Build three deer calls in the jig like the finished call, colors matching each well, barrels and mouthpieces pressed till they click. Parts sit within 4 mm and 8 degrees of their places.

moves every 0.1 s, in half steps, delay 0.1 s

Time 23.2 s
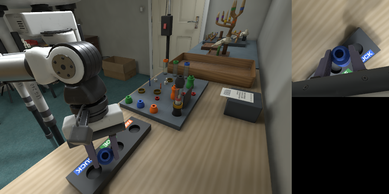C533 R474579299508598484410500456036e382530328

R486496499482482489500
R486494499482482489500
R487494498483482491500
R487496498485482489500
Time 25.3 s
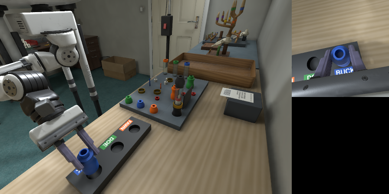C533 R463579300560571463447500415036e341552347

R504510499
R504510499
R506510497
R503510497
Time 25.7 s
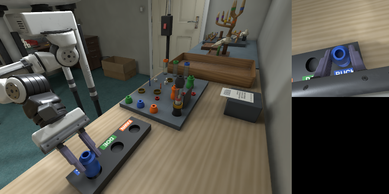C533 R464581299560571463447500415036e342553346

R501510499
R500508500
R500510500
R500510500
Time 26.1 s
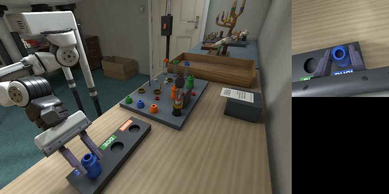C533 R465583299560571463447500415036e343554346

R500512500
R500512500
R500510500
R500508500
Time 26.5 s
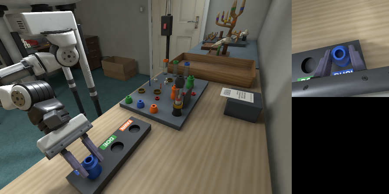C533 R465586299560571463447500415036e343555346

hold
hold
R500500500
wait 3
R500500500500500500516
hold
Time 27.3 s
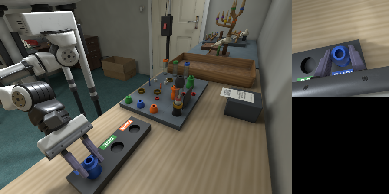C533 R465586299560571463447500415036e343556346

hold
hold
hold
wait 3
R500474500
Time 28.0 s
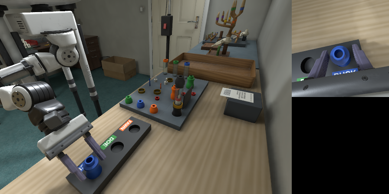C533 R465586299560571463447500415052e343556346

R503446503
R513432518503500503500
R527434535505500506500
R545446556505500509500
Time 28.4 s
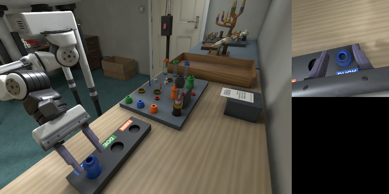C533 R466577301559572463447500415052e344549345

R559460571508500512500
R565474578509500513500
R567482583509500513500e583450460
R568488587508500515500e593454462
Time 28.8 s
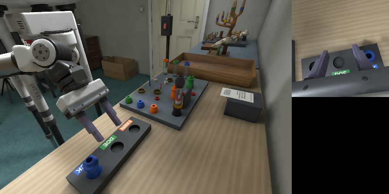C533 R477568315553578467447500415052e356536337

R569492586508500515500
R568496584509498513500
R568498584509498513500
R567500585511500515500
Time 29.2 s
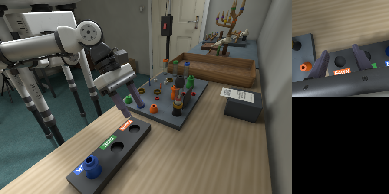C533 R491566333544585472448500415052e377527330

R568500587511500515500
R569500586509500513500
R568500584509500513500
R567502585509500513500
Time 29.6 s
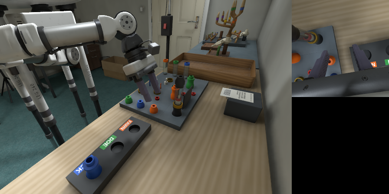C533 R506566352535591478447500415052e401519329

R567500585509500513500
R567502585509498513500
R568502587509498513500
R569502586509500513500
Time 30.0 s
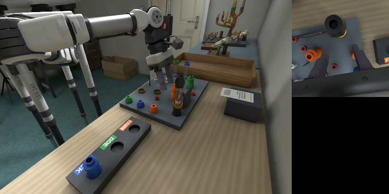C533 R520566371525596485448500415052e426516334

R568502584509500513500
R567504585509500513500
R567506585509500513500
R567508585509500513500
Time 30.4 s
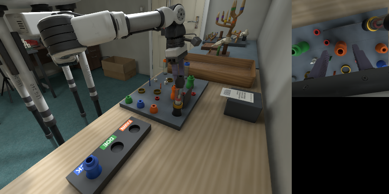C533 R534567390514599491448500415052e449516346

R565510584509500513500
R562514581508498512500
R557520572507498510500
R540530550504500507500
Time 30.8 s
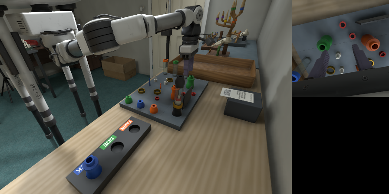C533 R548569408504600498448500415052e468519362

R523532528503500503500
R509522510
hold
hold
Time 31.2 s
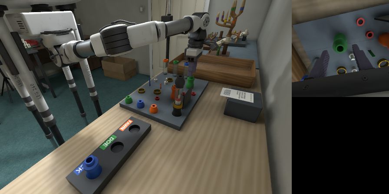C533 R553575415500600500448500414052e474524370

hold
R500520500
R501540499
R500546497
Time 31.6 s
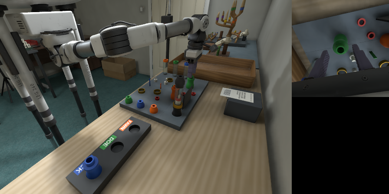C533 R553578416500600500448500414052e474524370

R500538500500500500478
R500522500
hold
R500502500
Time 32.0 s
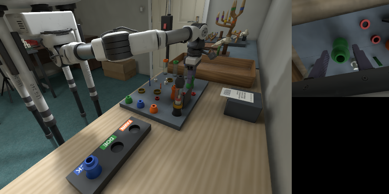C533 R553584415500600500448500414051e475528369

hold
hold
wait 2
R497472497500500500490
R493442493
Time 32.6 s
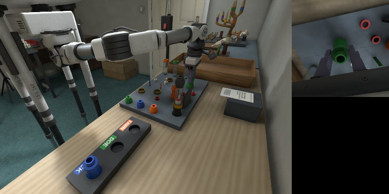C533 R553585415500600500448500414036e475528369

R479424476
R464424457
R448438439
R438454429
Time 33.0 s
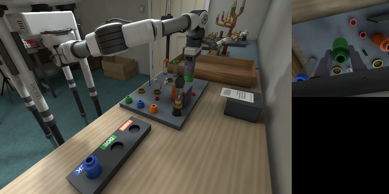C533 R549571410500600500448500414036e470521365

R433470423
R432482419
R431490417
R429496416
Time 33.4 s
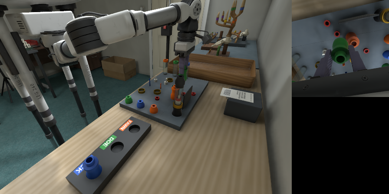C533 R536563394501600500448500414036e456517351

R428502417
R428506417
R431506417
R431508417
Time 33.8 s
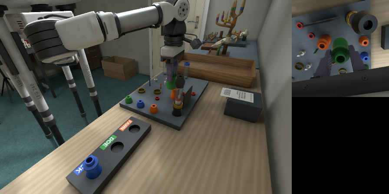C533 R521563376501600500448500414036e438517339

R431508417
R429508419
R429508419
R429508419
